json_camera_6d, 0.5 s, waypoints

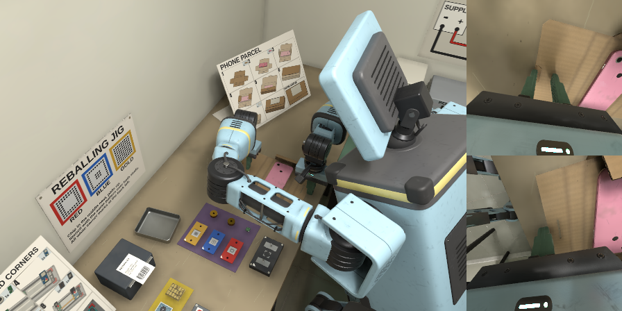R 267 122 1281, 4 71 70, -88 -31 36, 0. L 39 31 1364, 0 70 72, 88 35 -33, 28. Base. Camera 1017, 0 -69 -72
{"right": {"position": [0.267, 0.122, 1.281], "rotation": [-0.474, 0.632, -0.613, -0.880, -0.309, 0.362], "gripper": 0.000}, "left": {"position": [0.039, 0.031, 1.364], "rotation": [0.476, -0.630, 0.613, 0.879, 0.345, -0.328], "gripper": 0.028}, "base": [0.000, 0.000, 0.000]}

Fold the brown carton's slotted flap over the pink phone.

{"right": {"position": [0.262, 0.122, 1.286], "rotation": [-0.477, 0.629, -0.614, -0.879, -0.319, 0.355], "gripper": 0.000}, "left": {"position": [0.008, 0.029, 1.347], "rotation": [0.477, -0.629, 0.614, 0.879, 0.354, -0.320], "gripper": 0.000}, "base": [0.000, 0.000, 0.000]}
